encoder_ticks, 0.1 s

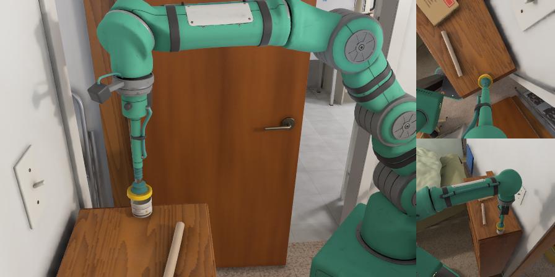R joints -52 27 0 64 -33 105 83, 435 483 60, 2 4 -100, 90 44 4, 0. Torso joints 530. Camera -71 861 488, 58 -67 -46, -76 -65 -1
1457,2358,2045,2774,1677,3242,2991,0,530

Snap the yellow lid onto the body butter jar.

1461,2382,2038,2752,1652,3286,2965,0,530
